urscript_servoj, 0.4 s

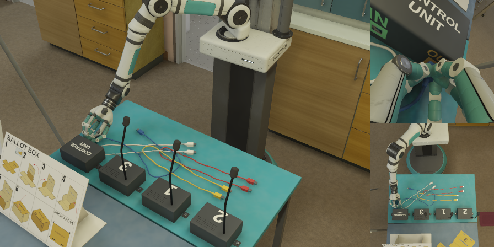R joints 36 67 92 -45 -42 125, 695 -323 817, 85 -5 -52, -21 -94 -26, 6, tips 0 -10 142, 7 -2 142, 5 8 143, -4 14 145, -15 -11 143. Torso joints 741. Base. Camera 1690 801 2053, -65 -42 -63, -54 84 -1
servoj([0.6359, 1.1674, 1.6004, -0.7808, -0.7287, 2.1861])
rq_move(245)
set_thumb([0.000, -0.010, 0.142])
set_index([0.007, -0.002, 0.142])
set_middle([0.005, 0.008, 0.143])
set_ring([-0.004, 0.014, 0.145])
set_little([-0.015, -0.011, 0.143])
set_torso([0.741])
set_base([0.000, 0.000, 0.0000])

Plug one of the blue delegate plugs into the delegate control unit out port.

servoj([0.6231, 1.1819, 1.5590, -0.7832, -0.7060, 2.2069])
rq_move(239)
set_thumb([0.000, 0.007, 0.131])
set_index([-0.015, 0.005, 0.124])
set_middle([-0.010, -0.013, 0.123])
set_ring([0.010, -0.013, 0.122])
set_little([0.007, 0.004, 0.126])
